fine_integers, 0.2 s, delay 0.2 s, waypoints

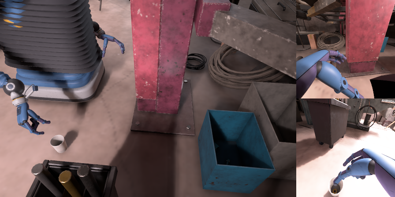R 173 -561 217, 55 1 -83, 1 -100 -1, 30, tips 16 9 144, 15 74 142, 6 34 79, -9 32 71. L 391 49 267, 27 -67 -69, -96 -22 -16, 116, tips 15 27 139, 23 -111 142, 6 -111 142, -11 -112 137. Camera 744 -1084 1011, -6 70 -72, 100 9 0
17319,-56063,21662,-29954,-144,-9036,2986,1624,918,14398,1472,7384,14239,627,3426,7853,-859,3167,7053,39130,4914,26679,19710,-16861,9860,11620,1510,2678,13883,2303,-11090,14216,602,-11082,14210,-1051,-11151,13746

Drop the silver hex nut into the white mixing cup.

16688,-56130,23262,-29886,-174,-9089,2946,1444,852,14361,1477,7311,14241,702,3393,8049,-862,3165,6971,39096,4903,26568,19653,-16818,9920,11620,1505,2676,13883,2307,-11089,14217,604,-11079,14211,-1056,-11148,13747
